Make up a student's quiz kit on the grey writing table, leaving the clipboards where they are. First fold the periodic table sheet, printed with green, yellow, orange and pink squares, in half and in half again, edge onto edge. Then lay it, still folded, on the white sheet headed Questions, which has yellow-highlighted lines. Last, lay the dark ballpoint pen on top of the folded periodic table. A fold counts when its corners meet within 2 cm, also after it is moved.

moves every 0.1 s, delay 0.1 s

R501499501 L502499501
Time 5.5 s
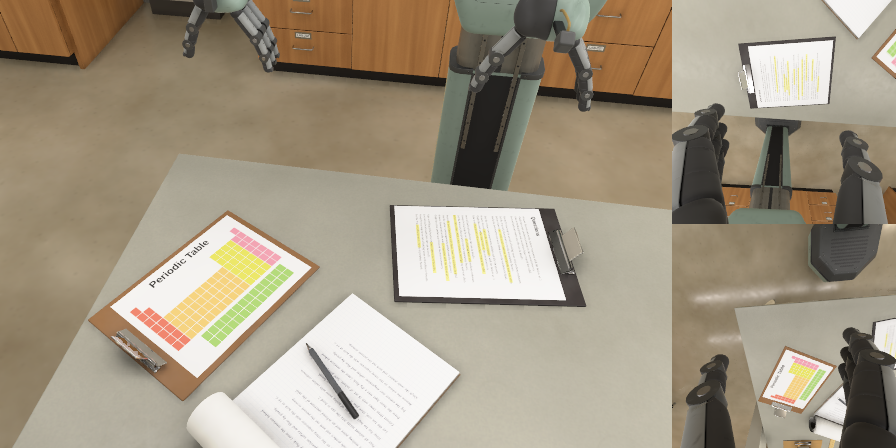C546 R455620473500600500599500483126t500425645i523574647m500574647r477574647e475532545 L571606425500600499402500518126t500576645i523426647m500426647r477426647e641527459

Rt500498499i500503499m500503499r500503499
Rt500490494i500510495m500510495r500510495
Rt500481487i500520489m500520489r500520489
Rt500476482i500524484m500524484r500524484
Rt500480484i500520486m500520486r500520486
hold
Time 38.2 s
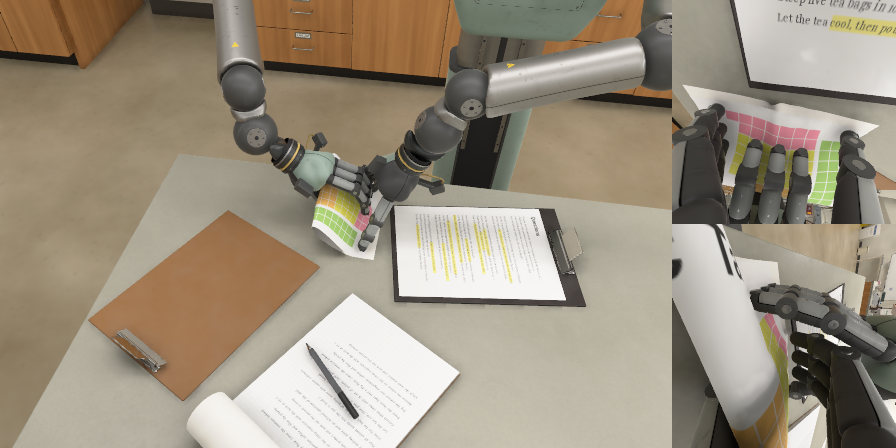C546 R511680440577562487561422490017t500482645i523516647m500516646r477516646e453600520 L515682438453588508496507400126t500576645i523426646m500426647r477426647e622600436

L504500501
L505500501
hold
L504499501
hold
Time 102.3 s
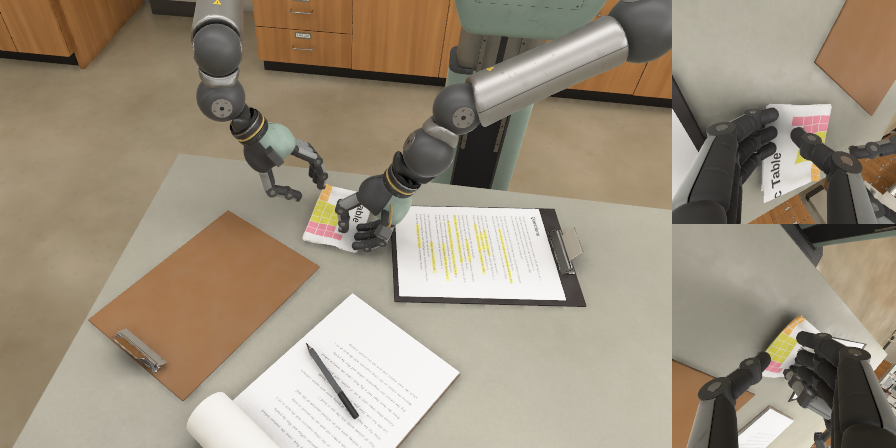C546 R487671444556583502576448539030t500475645i523523646m500522646r477522646e454586513 L509682425453587510415451518014t500517645i523485646m500485647r477485647e612591440

R498498503505516491500 Li500491503
R498498503506516491500 Li500491503
R499498503506515491500 Li500491503
R499497503505515491500 Li500491503r500496501
R499497503505515491500 Li500491504
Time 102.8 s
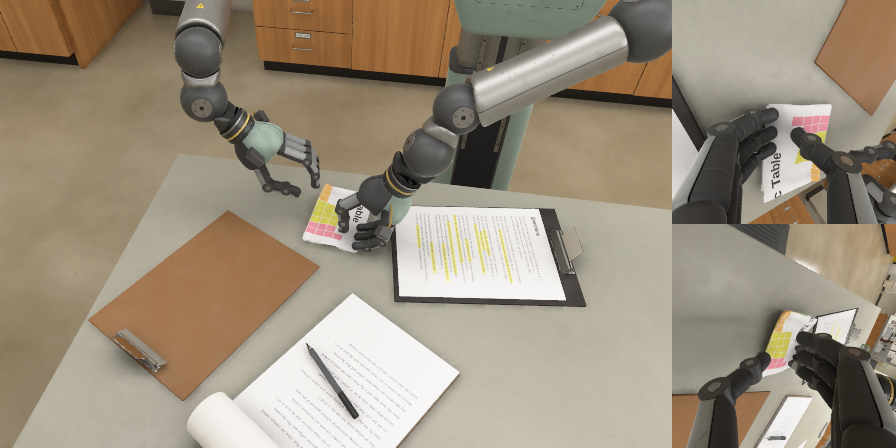C546 R486670445568573492573433511030t500475645i523523646m500522646r477522646e452590520 L509682425453587510415451518014t500517645i523485646m500485647r477485647e612591440

R499498503505515490500
R500499503505516490500
R500501503504513492500
R499504503504510494500
R500507501503507496500 Li500490503
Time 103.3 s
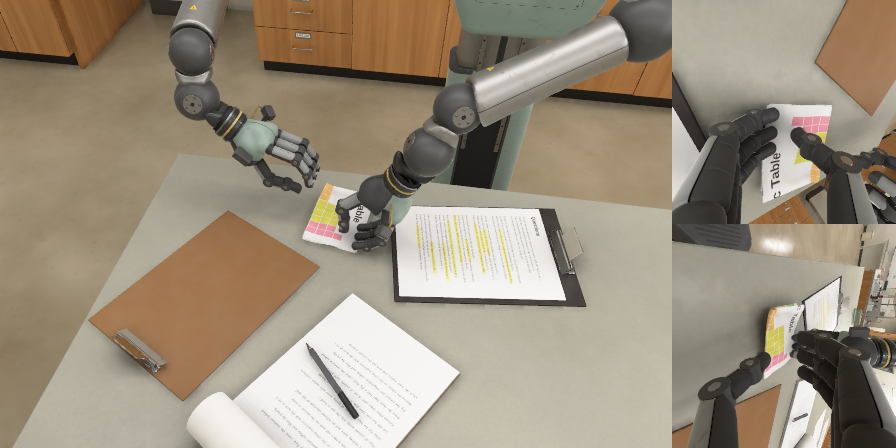C546 R485669446576562479560422486030t500475645i523523646m500522646r477522646e451593530 L509682425453587510414452518014t500517645i523486647m500485647r477485647e612591440

R501508501
R501505501
Li500489503
hold
hold
R503503500
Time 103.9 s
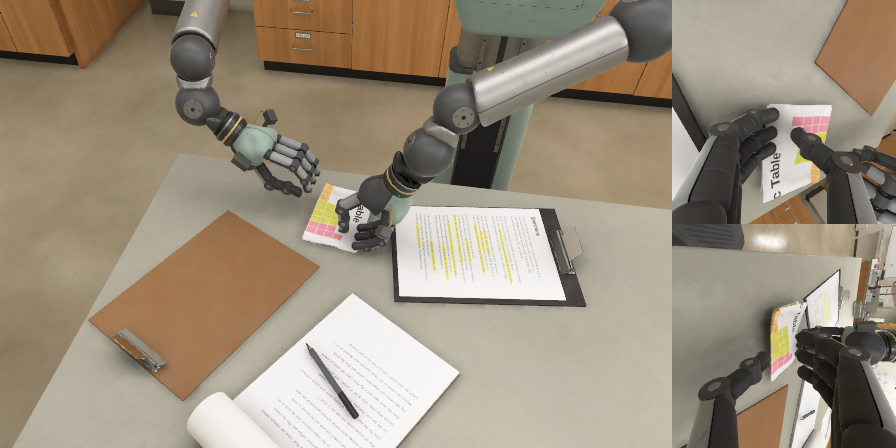C546 R485672446576561477558420482030t500475645i523523646m500522646r477522646e451594532 L509682425452587510414452518014t500517645i523485647m500485647r477485647e612591440

R506507499
R510512499 Lr500497501
R512514499 Li500489502
R513513499
R514509498 Lm500497502
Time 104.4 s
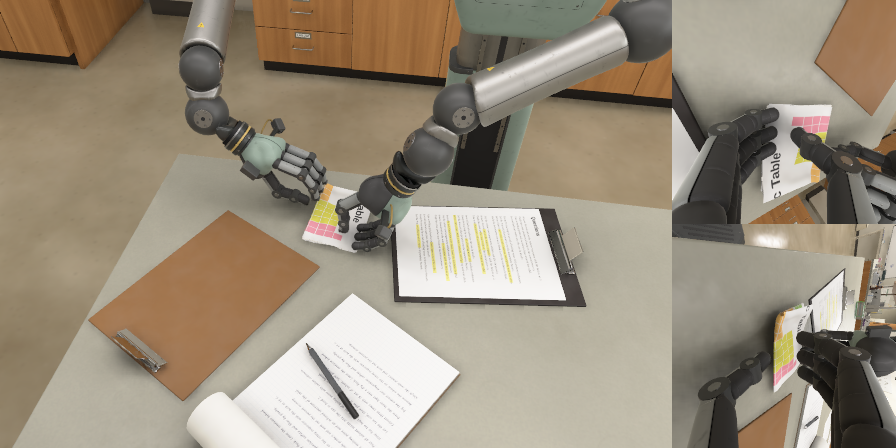C546 R489678445576561477558420482030t500475645i523523646m500522646r477522646e451596531 L509682425452587510414452518014t500517645i523485647m500485646r477485647e612591440

R515505497e501499495 Li500489503
R515501497 Lr500497502
R514499496
R514500497
R512499497
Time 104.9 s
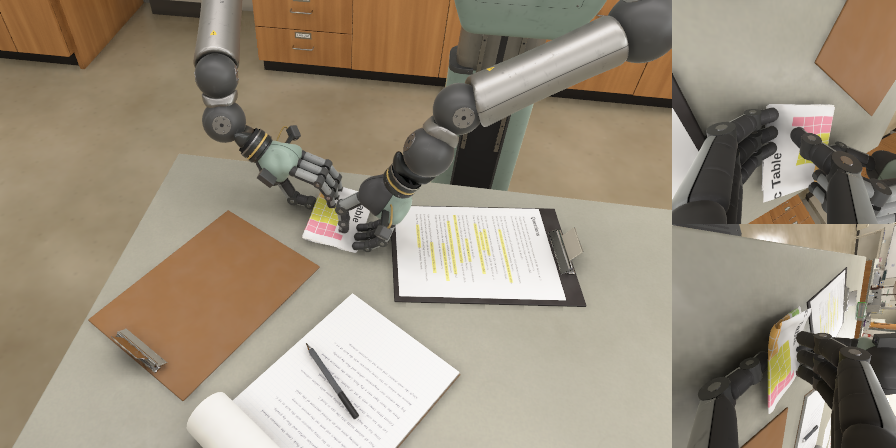C546 R496680443576561477558421482030t500475645i523523646m500522646r477522646e451596529 L509682425453587510415451518014t500517645i523485646m500485647r477485647e612591440

R509499498
Lr500496501
Lm500496501
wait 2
R500499501t500503500i500497500m500498500r500497500
R499498501t500503499i500499500m500499500r500499500 Lr500496501
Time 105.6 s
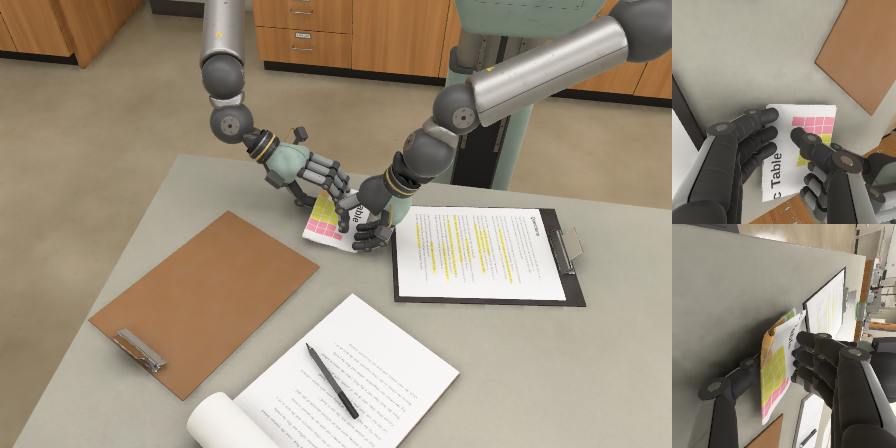C546 R499680442576561477558420482030t500475645i523523646m500522646r477522646e451596528 L509682425453587510414452518014t500517645i523485646m500485647r477485647e611591440

R499498501t500501500
R499498501t500504500i500497500m500496500r500497500
R499499501t500504500i500495500r500495500 Li500490504
R498500501t500506500i500494500m500494500r500494500 Lr500496501
R498501501
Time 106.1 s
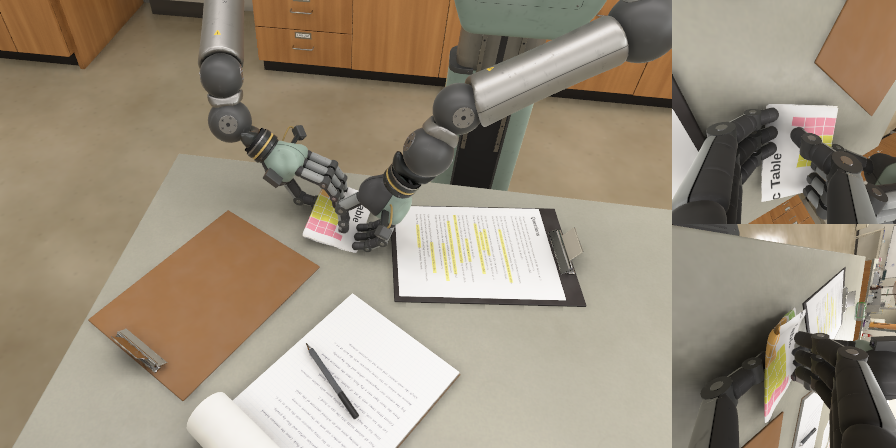C546 R498679443576561477558420482023t500479645i523520646m500519646r477519646e451596529 L509682425453587510415452518014t500517645i523485646m500485647r477485647e611591440

R498501501t500505500i500495500m500495500r500495500
Rt500505500i500495500m500495500r500495500
Rt500505500i500495500m500495500r500495500
R501500500t500505500i500495500m500495500r500495500
Rt500505500i500495500m500495500r500495500 Li500489503
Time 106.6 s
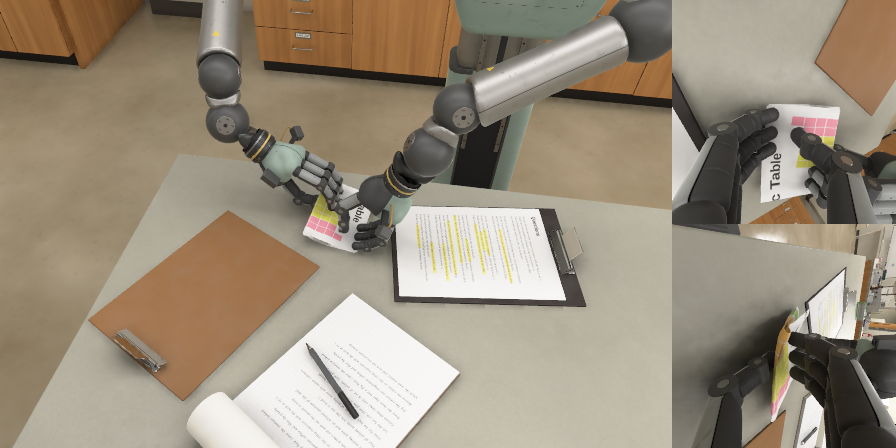C546 R497680443576561477558420482009t500486645i523512647m500512646r477512647e451596529 L509682425453587510414452518014t500517645i523485647m500485647r477485647e612591440

Rt500505500i500495500m500495500r500495500
Rt500505500i500495500m500495500r500495500
Rt500505500i500495500m500495500r500495500
Rt500505500i500494500m500494500r500495500
Rt500502499i500494499m500493499r500494499
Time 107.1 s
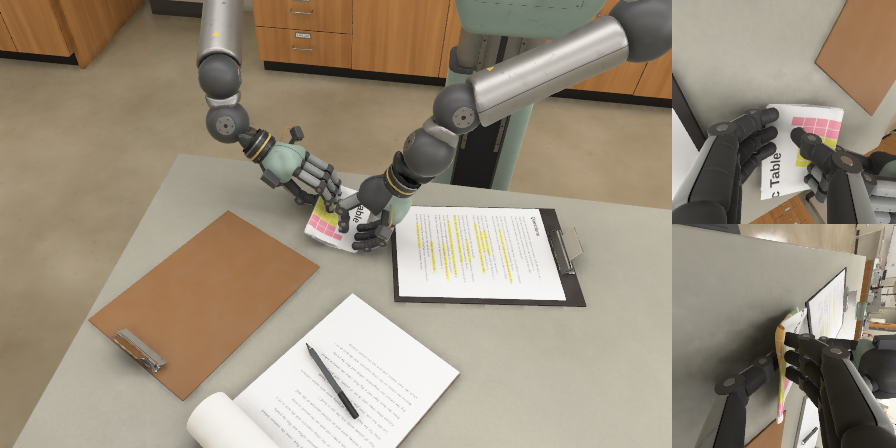C546 R497680443576561477558420482000t500490646i523507647m500508647r477506647e451596529 L509682425453587510414452518014t500517645i523485647m500485647r477485647e612591440

Rt500504498i500498499m500496498r500498499
Rt500509496i500496498m500494497r500497498
Rt500513495i500495498m500492497r500496498
Rt500514494i500494497m500491496r500495497
Rr500495498
hold
Ri500496498
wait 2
L504502501
L507498500
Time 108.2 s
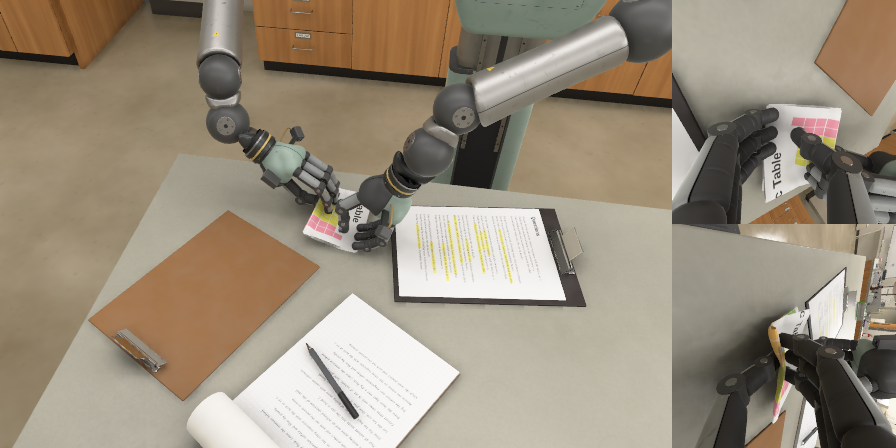C546 R497680443576561477558420482000t500491646i523501646m500508648r477501646e451596529 L509682425452587510414452518014t500517645i523485647m500485647r477485647e612591440

R501499501 L514492500m500496501r500497501
L523486499r500499500
R504494501 L532484499i500498500m500502500r500502500
R506490500 L540485500500500500500i500507498m500503499r500503499
R508484499 L545486500i500509497
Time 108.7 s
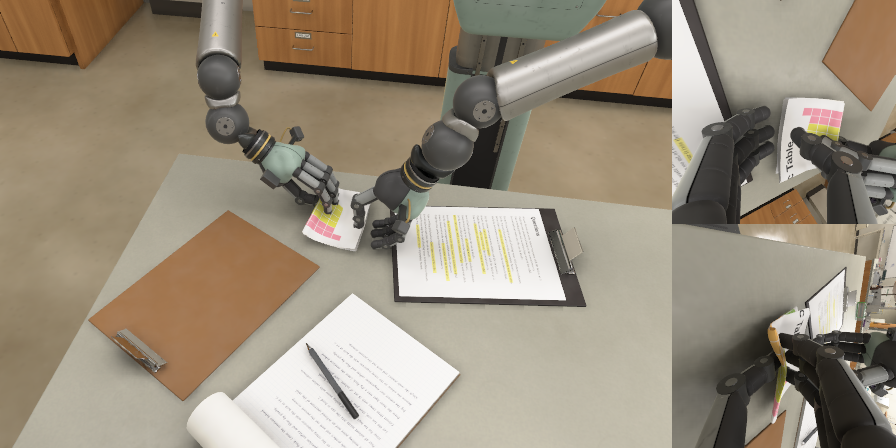C546 R498679443576561477558420482000t500491646i523501645m500508648r477501646e451596529 L518677424453588510414452518017t500517645i523476650m500482648r477482647e621586436

R511478498 L547487500m500502499
R515476496 L546487500i500504499
R519477495500499500500 L545487500
R526482493500497500500 L546487500
R533489490500496500500 L546488500
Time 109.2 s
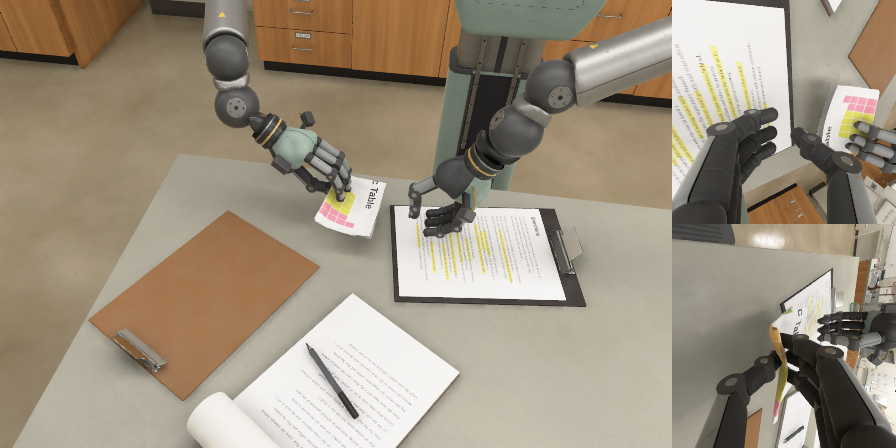C546 R504669441576561477558421482000t500491646i523501645m500508648r477501646e451594531 L542670423453588509414452518014t500517645i523484647m500485647r477485647e646579430

R540494488500495500500e503497473 L547488499
R544496487500494500500 L547487499
R545497486499493500500 L547487500
R545498487499493500500 L547487500e540489511
R544498488500494500500 L546488500e538489513
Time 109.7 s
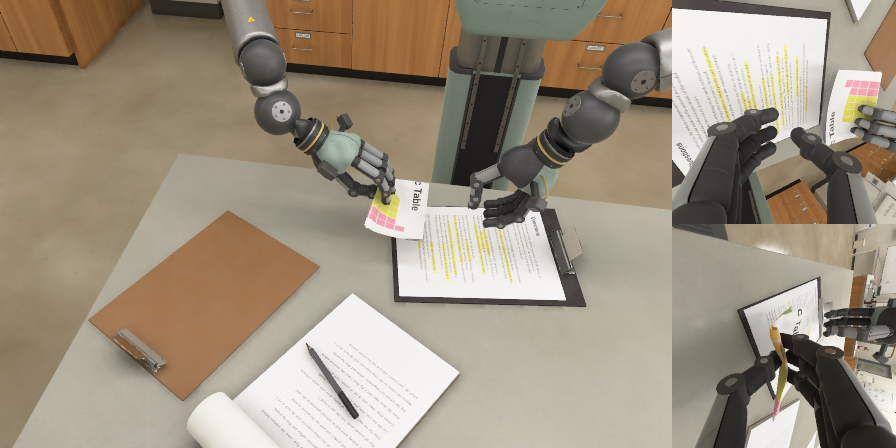C546 R525665434578561485560421488000t500491646i523501645m500508648r477501646e453593517 L567663422453588509414452518014t500517645i523485647m500485647r477485647e671573433

R544497487500494500500 L545487500
R544497487500494500500 L546488500
R544499487500494500500 L546488499
R539502488499495500500 L546487499
R532507491499496500500e517503472 L547487499
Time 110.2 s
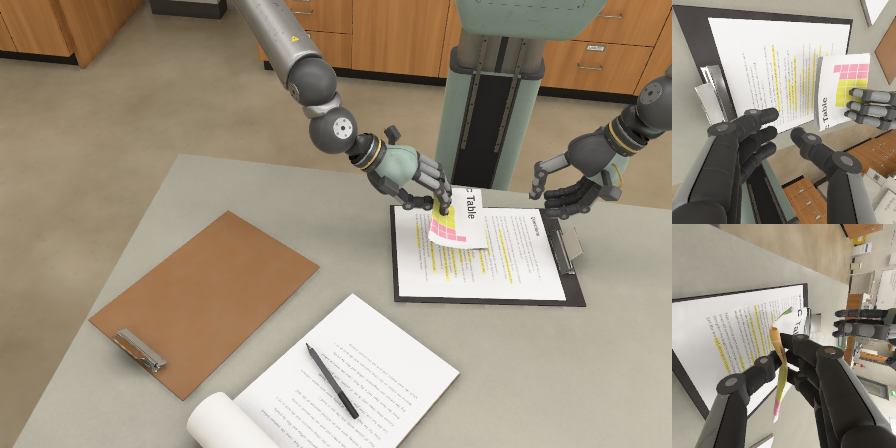C546 R548665426579561495560421495000t500491646i523501645m500508648r477501646e460595497 L592657421453588509414452518014t500517645i523485647m500485647r477485647e693569442

R523513495 L546488500
R515517497 L544488501e529497524
R510519498 L542488501
R506519498 L540488500
R504517500500500500500 L531491500
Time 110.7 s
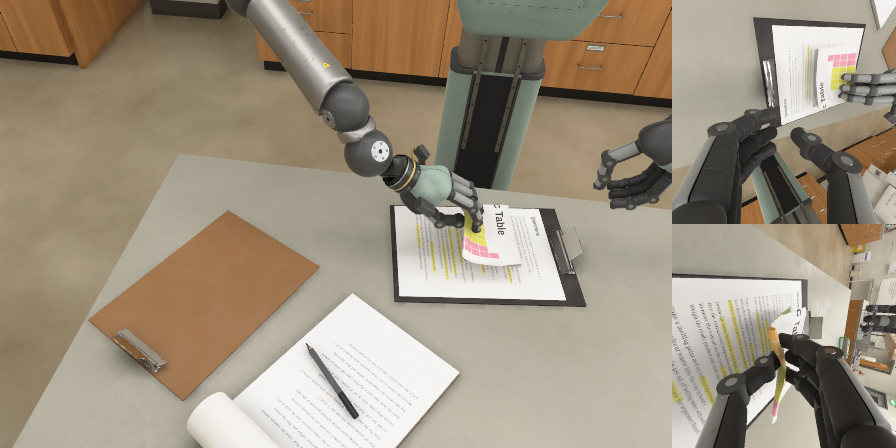C546 R561672422579561497561420498000t500491646i523501645m500508648r477501646e467598487 L617650420453588509414452518014t500517645i523485647m500485647r477485647e712568456

R501514501 L520494500
R500509501 L509497500
R499505501
R499502501
hold
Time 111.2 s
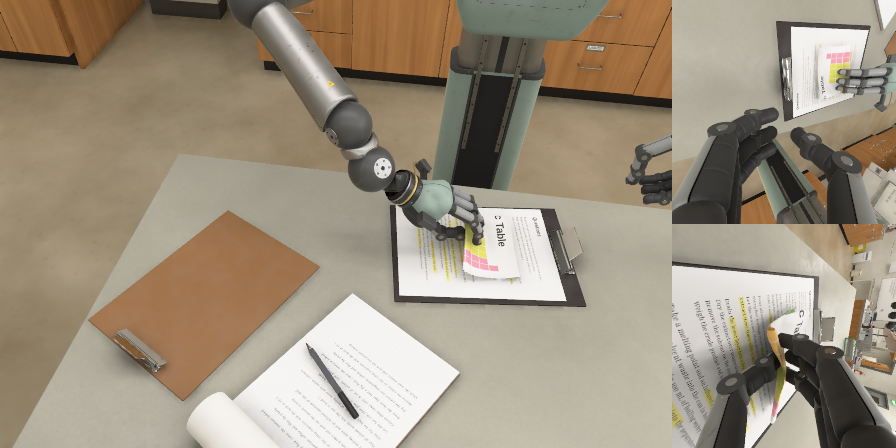C546 R562679422580561497561420498000t500491646i523501645m500508648r477501646e468602485 L626648420453588510414452518014t500517645i523485647m500485647r477485647e718569461

hold
hold
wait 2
L499500502
hold
hold
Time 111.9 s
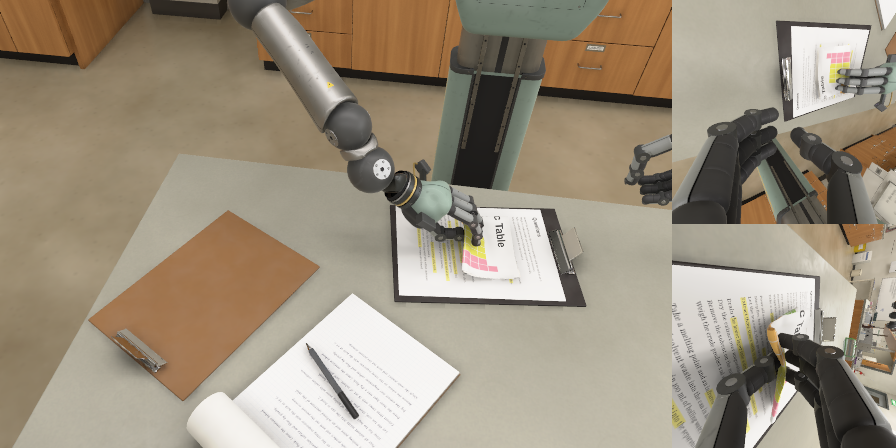C546 R561679422580561497561420498000t500491646i523501645m500508648r477501646e468602485 L626648420453588510414452518014t500517645i523485647m500485647r477485647e718569461

hold
L500499501
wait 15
Ri500498499
R501498502t500510496i500499500m500492497r500499499
R502497502t500502498i500506501m500498498r500505500
Rt500502499i500505501m500498499r500505501
R501498501t500498499i500508501m500501499r500508501
R500497501t500500499i500504501m500499499r500504501
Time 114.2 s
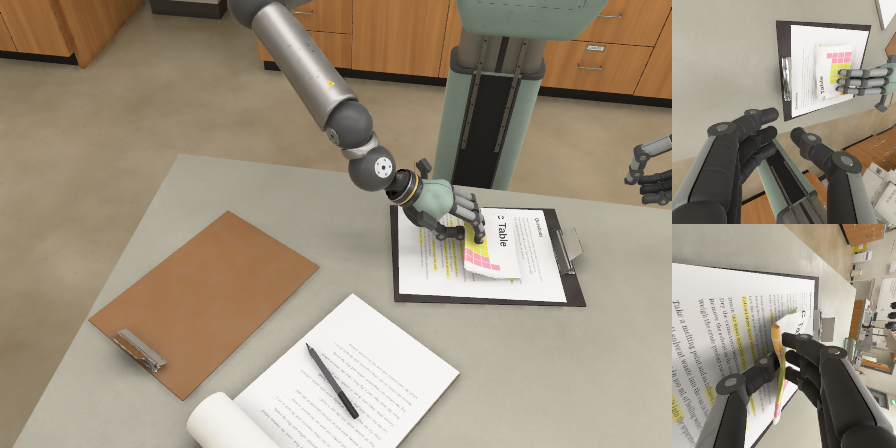C546 R562679422579561497561420498000t500491645i523505646m500508648r477505646e468602485 L626648420453588510414452518014t500517645i523485647m500485647r477485647e718569461

R496497501t500496499i500505500m500503498r500505500
R491497501t500498500i500501500m500501499r500501500
R486497501t500495500i500504500m500504500r500504500
R483497501t500498500i500502500m500502500r500502500
R483496501t500496500i500505500m500505501r500505500
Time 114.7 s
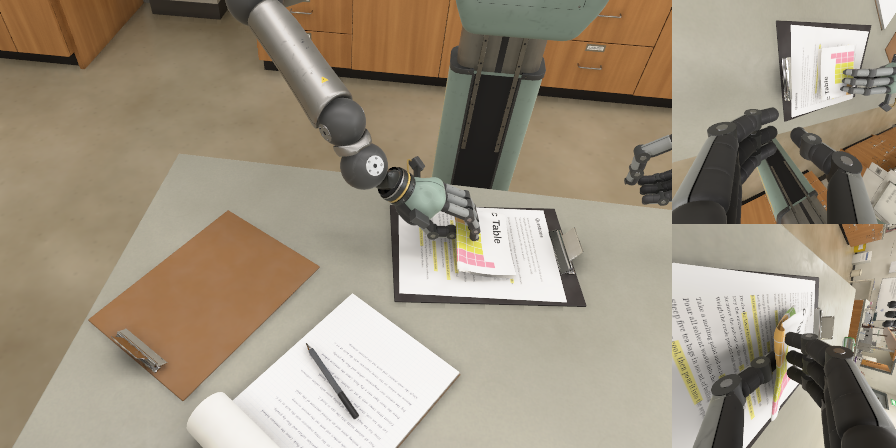C546 R558677422579561497561420498006t500487645i523510647m500511646r477510647e467601487 L626648420453588510414452518014t500517645i523485647m500485647r477485647e718569461

R485493502t500493500i500507500m500507500r500508500
R483485502t500490500i500510500m500510500r500510500
R481477501t500488500i500512500m500511500r500512500
R481467501t500489500i500511500m500511500r500511500e493482510
R484462501t500492500i500508500e494480509
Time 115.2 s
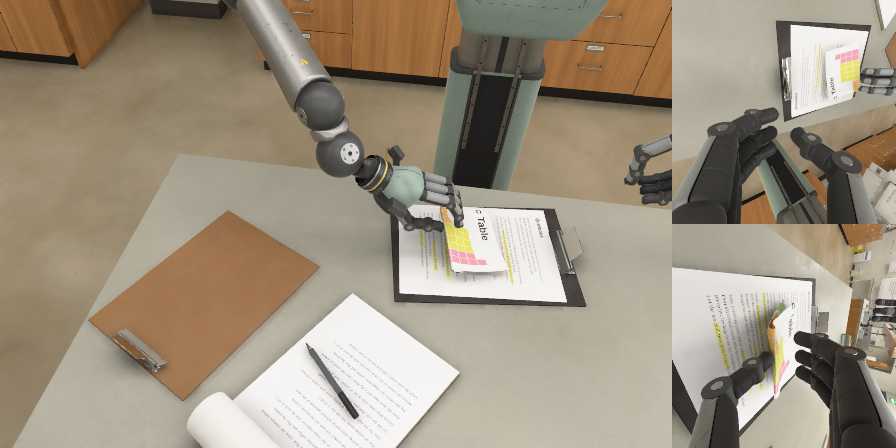C546 R548669422580561497561420498028t500477645i523522647m500522646r477522647e463597492 L626648420453588510414452518014t500517645i523485647m500485647r477485647e718569461

R488468502
R492476501
R497489501
hold
hold
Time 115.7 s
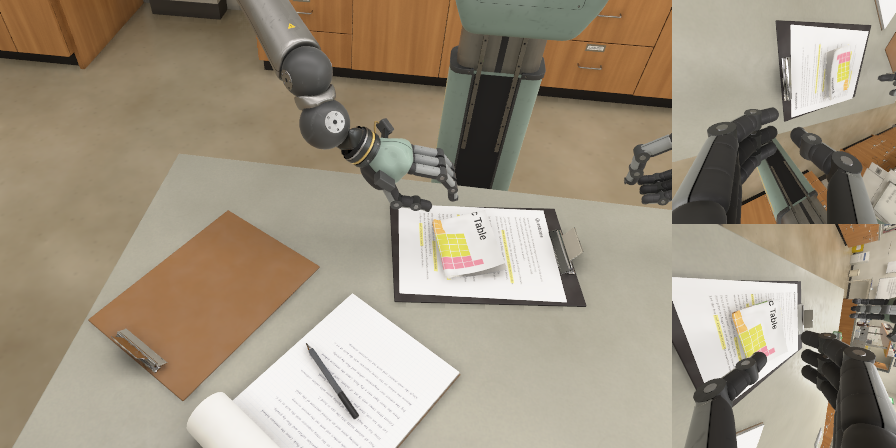C546 R543657423579561497561420498040t500471645i523528647m500528646r477528647e461590497 L626648420453588510414452518014t500517645i523485647m500485647r477485647e718569461

R500499501
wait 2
Rt500497501i500505501m500503501r500505501
Rt500485504i500520503m500515503r500520503
Rt500472504i500548498m500531503r500548498
Rt500461500i500559488m500539500r500560488
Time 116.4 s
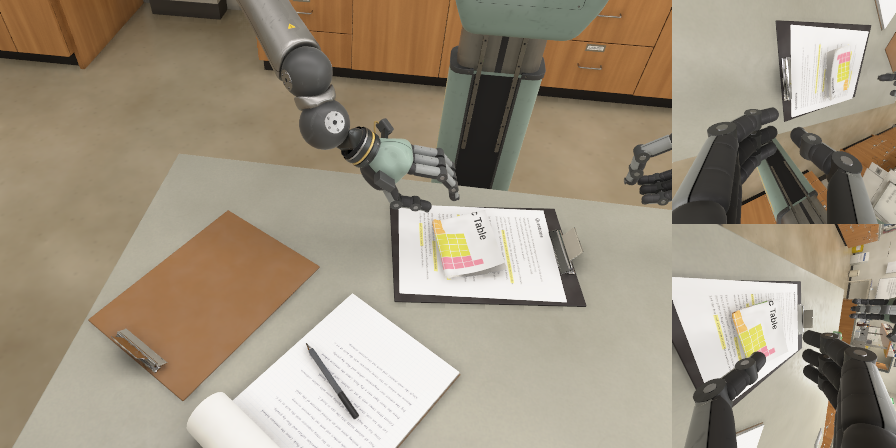C546 R543657423580561497561420498047t500467646i523533648m500532648r477533648e461590496 L626648420453588510414452518014t500517645i523485647m500485647r477485647e718569461

Rt500465497i500548484m500533497r500549485
Rt500475495i500527487r500528487
Ri500514491r500513491
Rt500494498i500508495r500509493
Rt500498499i500508494
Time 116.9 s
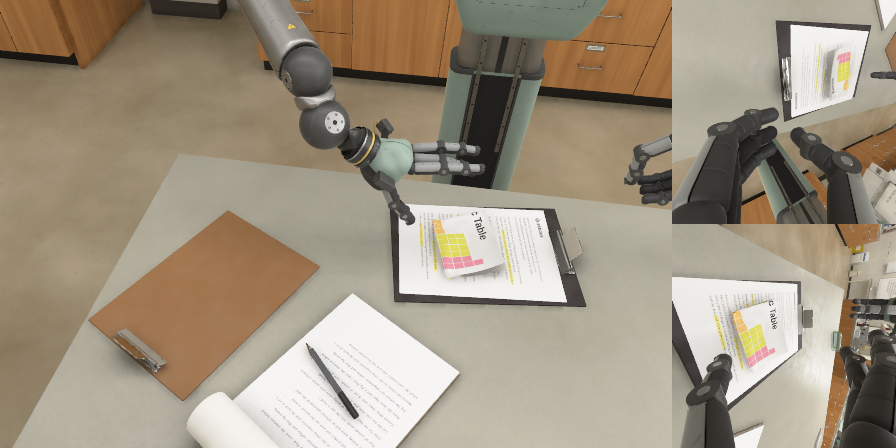C546 R543657423580561497561420498126t500427646i523595635m500573647r477597634e461590496 L626648420453588510414452518014t500517645i523485647m500485647r477485647e718569461

R498500497499500501500t500503500m500497500r500506495
R494501491497499503500t500507500m500493500
R487502481494497506500t500510500m500490500
R480503471491496508500t500511499m500489499
R476503463489496510500t500509499m500490499
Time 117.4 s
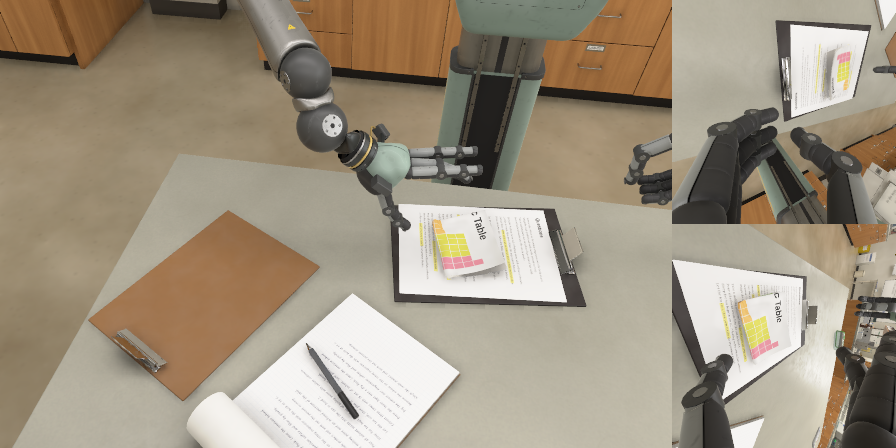C546 R540658418577564496564423503118t500431646i523603629m500567647r477602630e462589494 L626648420453588510414452518014t500517645i523485647m500485647r477485647e718569461

R475504461488495511500t500508500m500490500
R474504461488495512500t500506500m500490500e522485474
R474504462488495512500t500506500m500489500e523485475
R474504461488496512500t500507499m500488498
R474505461488496511500t500508500m500488494
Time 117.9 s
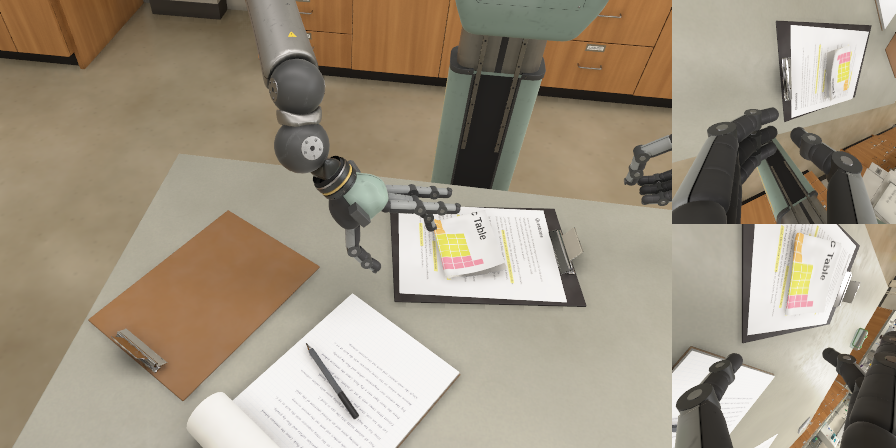C546 R525661396563576488577440524091t500442645i523603629m500551647r477603629e472582481 L626648420453588510414452518014t500517645i523485647m500485647r477485647e718569461

R474504461488495511500t500508500m500488490
R474505461488495512500t500508500m500489487
R474505461488496512500t500509496m500490489
R474505461488496511500t500509493m500490493
R475505463488496511500t500509490m500490497
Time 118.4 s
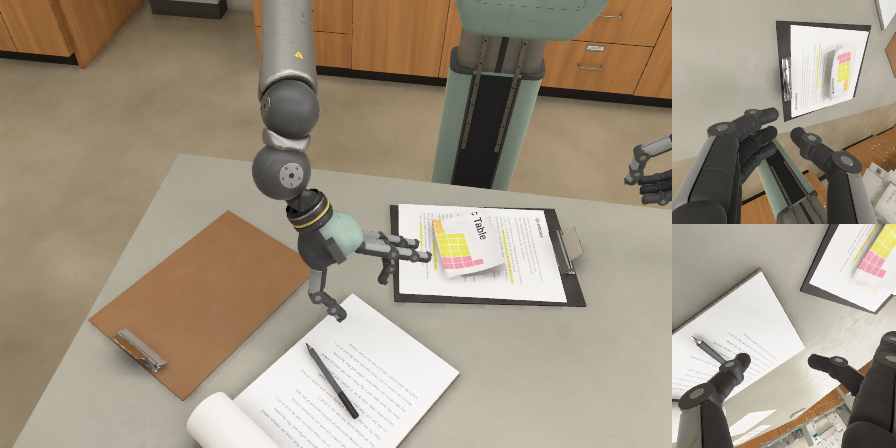C546 R510664374548584476584465542062t500453645i523603629m500532633r477603629e484581469 L626648420453588510414452518014t500517645i523485647m500485647r477485647e718569461

R476507465488496511500t500509488m500490500
R481511471490496509500t500510489m500495500
R488517481493498506500t500509493m500495500
R494519492t500508497
R497515499498500501500t500507500m500497500
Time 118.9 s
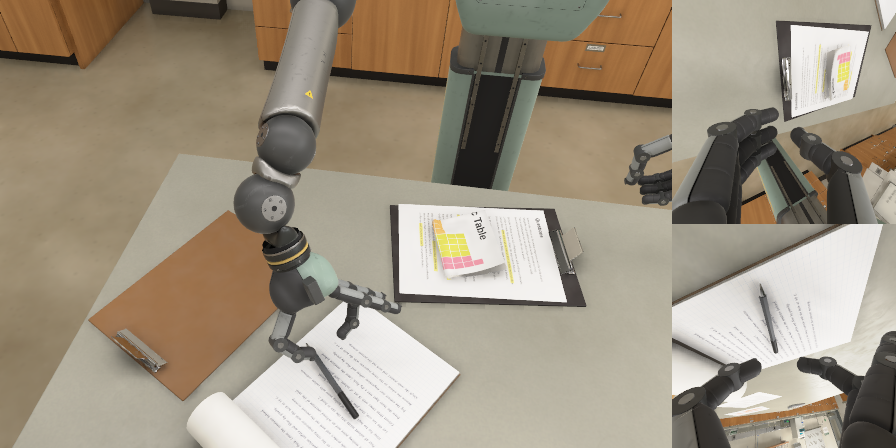C546 R499670356535586463584488553035t500468629i523603629m500521631r477603629e497590460 L626648420453588510414452518014t500517645i523485647m500485647r477485647e718569461

R500509502t500506500
Rt500507500
Rt500505500
Rt500504500
Rt500499500m500499500
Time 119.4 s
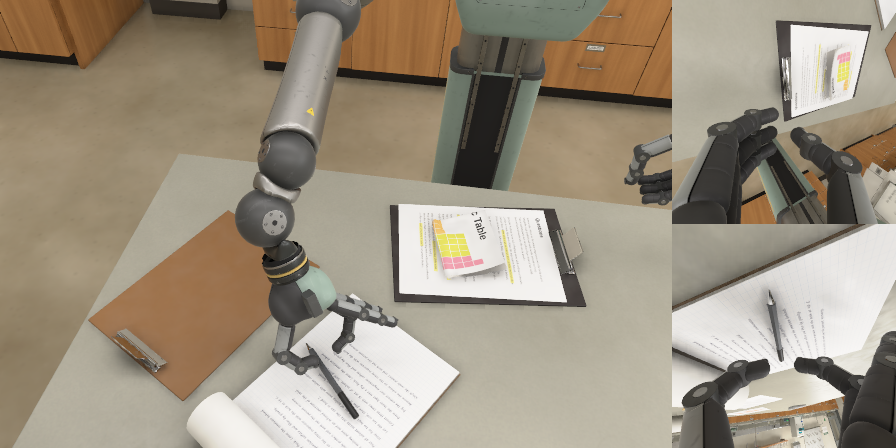C546 R498674356535586462584489553024t500477629i523603629m500518631r477603629e499594459 L626648420453588510414452518014t500517645i523485647m500485647r477485647e718569461

Rt500502499i500499501m500495498r500499501
Rt500501500i500500499m500501500r500500499
R500499504t500502499i500499500m500498499r500499500
Rt500502500i500501499m500502501r500501499
Ri500504496r500504496
Ri500504496r500504496
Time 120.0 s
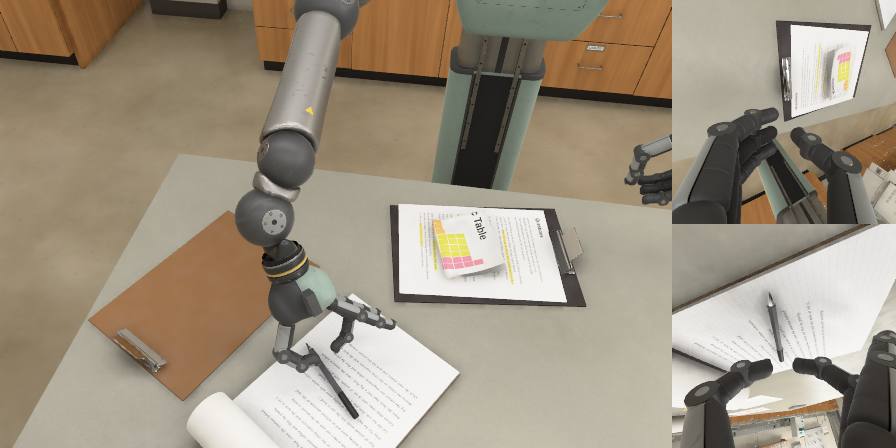C546 R498674356535586462584489553020t500479629i523599632m500517630r477599632e498593459 L626648420453588510414452518014t500517645i523485647m500485647r477485647e718569461

Rr500504496
Ri500504497
R500502502
R500506502
R501511501i500501499
R500514500
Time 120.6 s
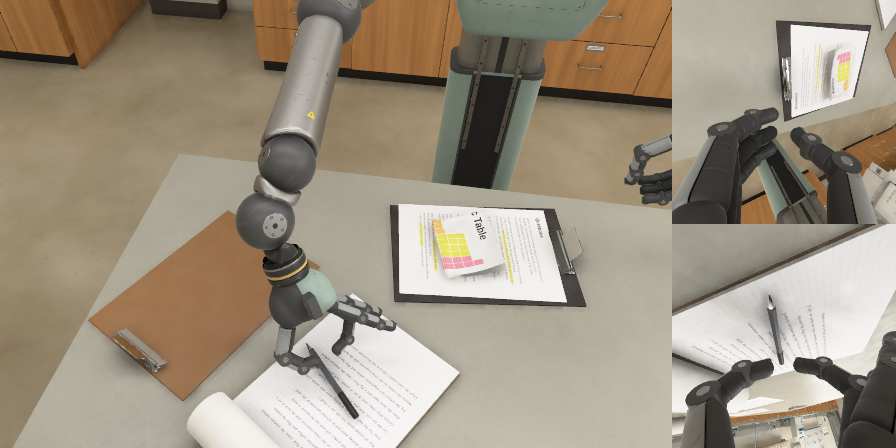C546 R498676356535586462584489553020t500480629i523603628m500517631r477600632e499595459 L626648420453588510414452518014t500517645i523485647m500485647r477485647e718569461

R501515500
R501513501
R500508502500500500500
R500503503
R501500504
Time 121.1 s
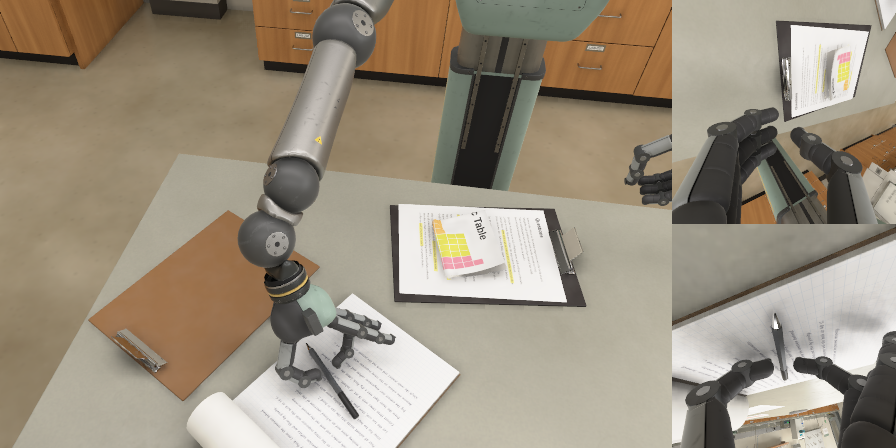C546 R498683355535586463584489553020t500480629i523603629m500517631r477600631e505603457 L626648420453588510414452518014t500517645i523485647m500485647r477485647e718569461

R501499504
hold
hold
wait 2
R501498504
hold
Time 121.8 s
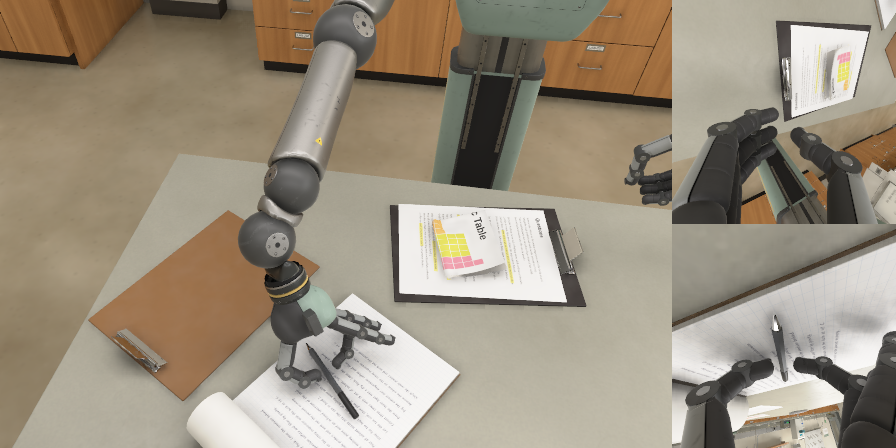C546 R498684355535586463584489553020t500480629i523603629m500517631r477600631e505604457 L626648420453588510414452518014t500517645i523485647m500485647r477485647e718569461

hold
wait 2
R501501504
R501502504
R500503503
R500502503
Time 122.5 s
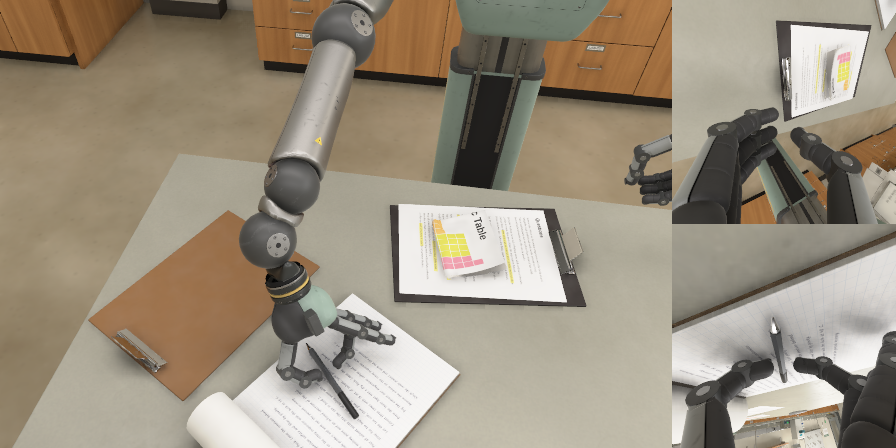C546 R498684355535586462584489553020t500480629i523603629m500517631r477600631e505604457 L626648420453588510414452518014t500517645i523485647m500485647r477485647e718569461

R501503504
R501498504
hold
hold
hold
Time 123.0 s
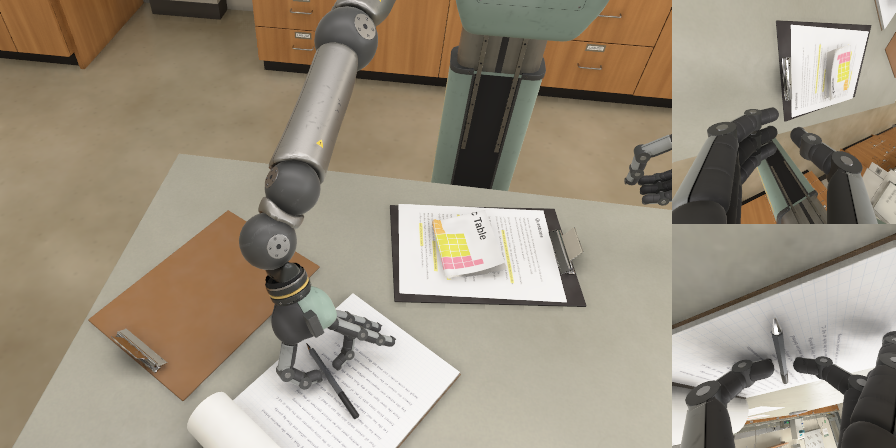C546 R498685355535586462584489553019t500480629i523603629m500517631r477600631e506605457 L626648420453588510414452518014t500517645i523485647m500485647r477485647e718569461

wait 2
Rt500502500m500498500r500503498
Rt500505500m500495500
hold
Rt500504500m500495500
Rt500503500m500495500
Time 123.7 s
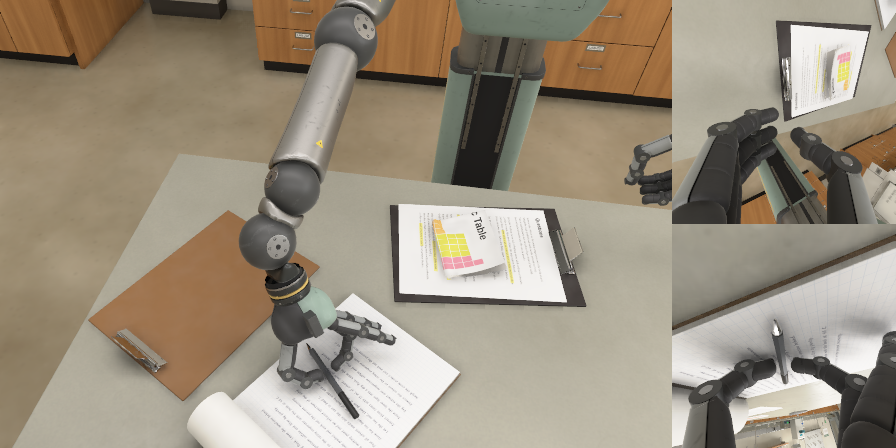C546 R498685355535586462584489553013t500484629i523603629m500514631r477602630e505605457 L626648420453588510414452518014t500517645i523485647m500485647r477485647e718569461

Rt500503500m500495500
Rt500503500m500495500
Rt500504500m500495500
Rt500504500m500495500
R501500504t500501499i500499501m500497498r500499501
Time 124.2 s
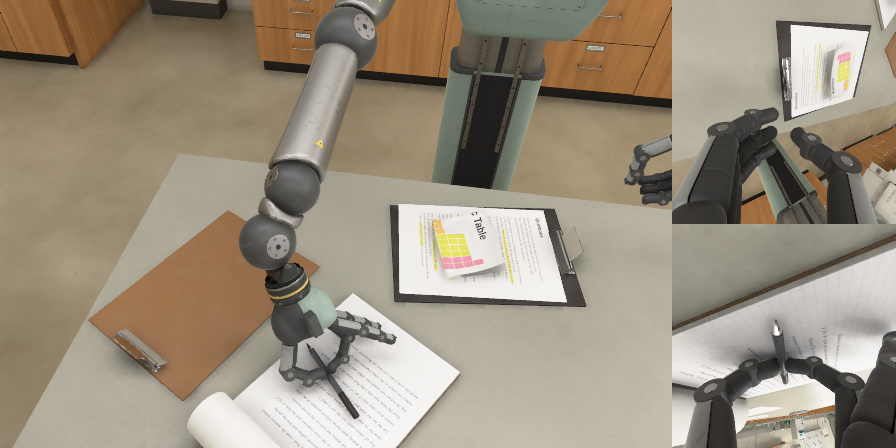C546 R498685355535586462584489553004t500487629i523603629m500508631r477602629e505605457 L626648420453588510414452518014t500517645i523485647m500485647r477485647e718569461

Rt500502497i500495504m500494495r500494505
Ri500494505
Rt500504498i500494505m500493496r500494505
Ri500494505r500494505
Ri500494505r500494505
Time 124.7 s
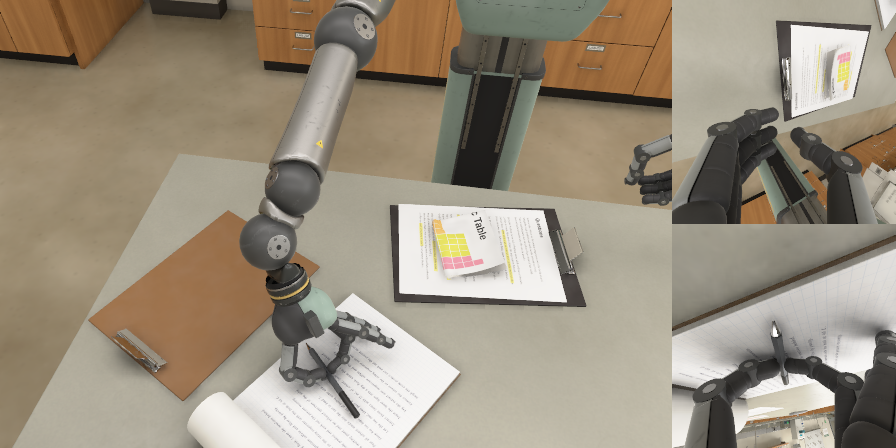C546 R498685355535586462584489553004t500487629i523598633m500508631r477597634e505605457 L626648420453588510414452518014t500517645i523485647m500485647r477485647e718569461

Ri500494505r500493505
Ri500494505r500497502
R500500503
Ri500496503r500498501
hold
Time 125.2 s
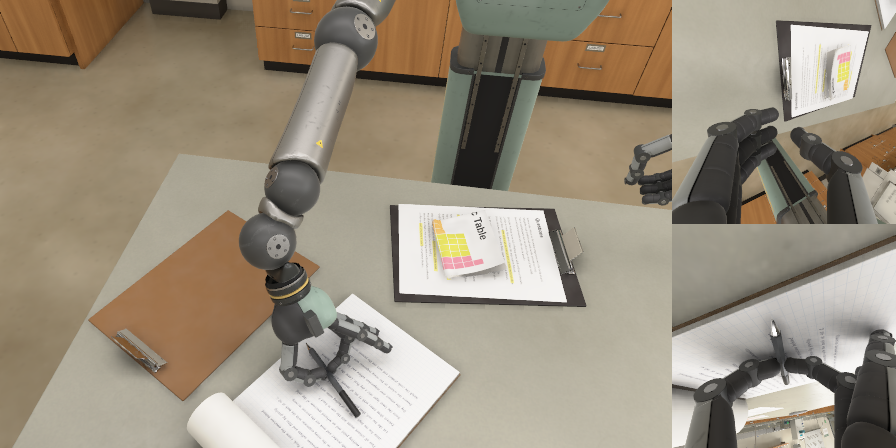C546 R498685355535586463584489553003t500487629i523595636m500508631r477591639e506605457 L626648420453588510414452518014t500517645i523485647m500485647r477485647e718569461

R500499502
R500496502i500496503r500497502
R500492503498499501500
R500489503
R500488503
R500486503500500500500
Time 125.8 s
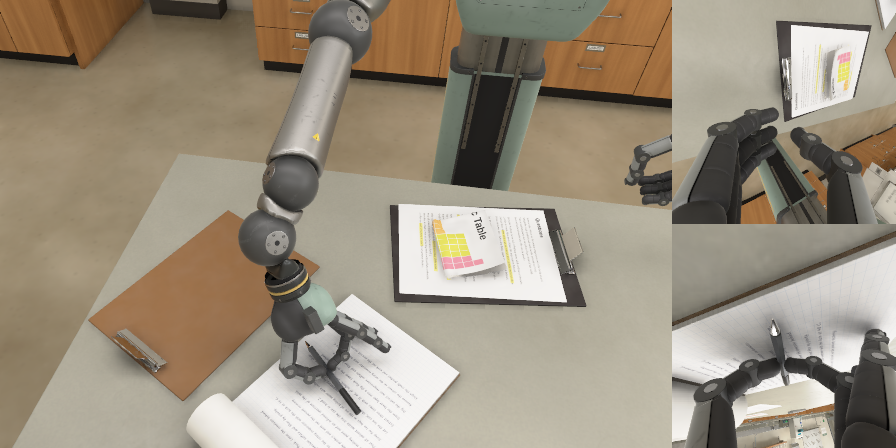C546 R498682355535586462584490554003t500487629i523592638m500508631r477586641e503601457 L626648420453588510414452518014t500517645i523485647m500485647r477485647e718569461

R501484503
R501490503
hold
hold
hold
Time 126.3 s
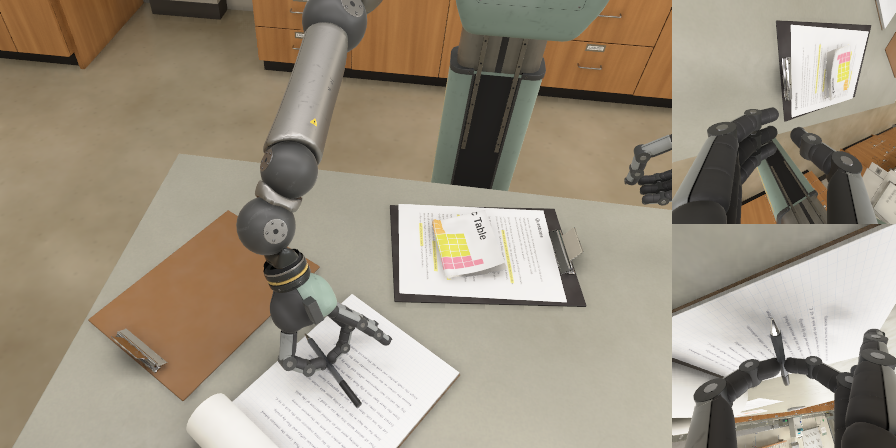C546 R498678355535586462584490554003t500487629i523591638m500508631r477586642e501597458 L626648420453588510414452518014t500517645i523485647m500485647r477485647e718569461

R500498503
R502495505
R505490508
R509482512
R512476515
R515477519500501500500
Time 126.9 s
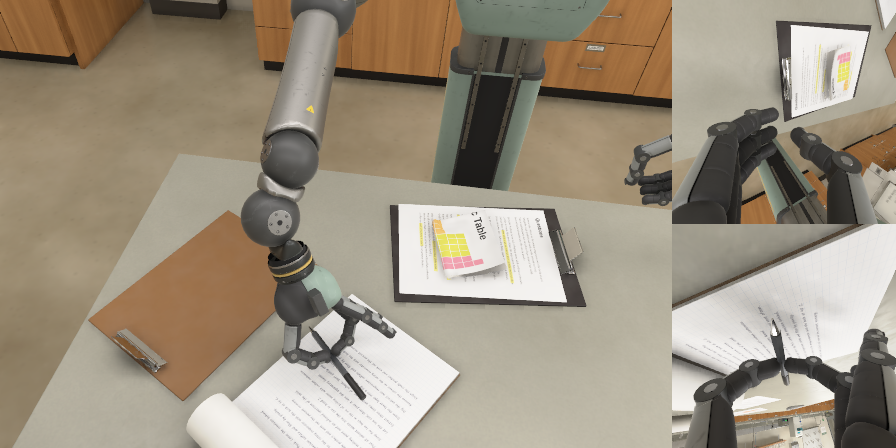C546 R501674357535586462584490554003t500487629i523591638m500508631r477586642e495591461 L626648420453588510414452518014t500517645i523485647m500485647r477485647e718569461

R519481522501502499500
R524488526501504498500
R528496530501506498500
R530500532501507498500
R532501534501508498500
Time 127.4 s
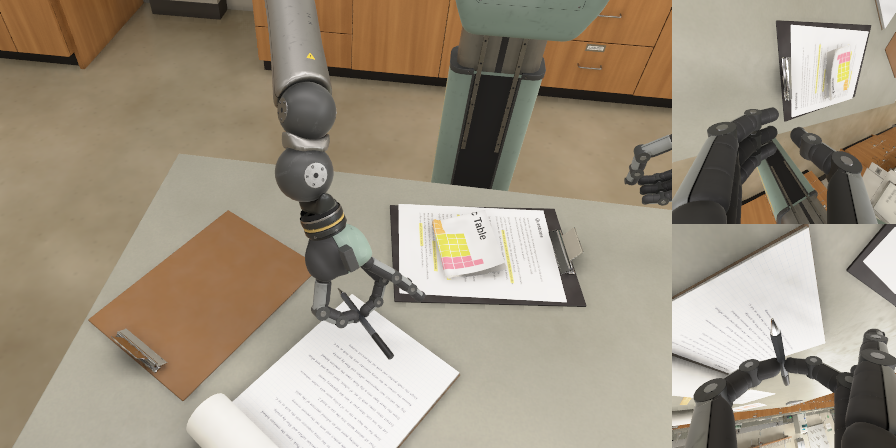C546 R512666369534585460587488548003t500487629i523591638m500508631r477586642e481581472 L626648420453588510414452518014t500517645i523485647m500485647r477485647e718569461

R532501533501508498500e486499514
R532502533501507498500e490497511
R533502533501507498500
R533502534501507497500
R533502534501508497500
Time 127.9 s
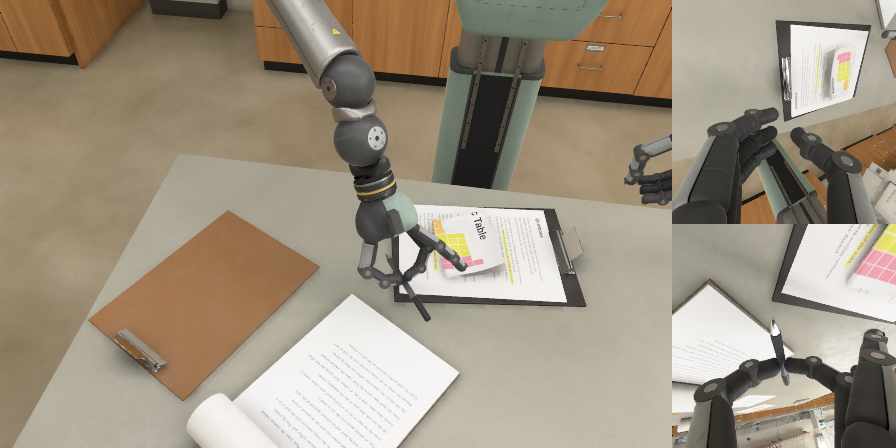C546 R530667386530585457593485535003t500487629i523591638m500508631r477586642e473580480 L626648420453588510414452518014t500517645i523485647m500485647r477485647e718569461

R531502533501508498500
R532502533501507498500
R532502533501507498500e505500494
R532502533501507498500e508499491
R532502533500508498500e511500488
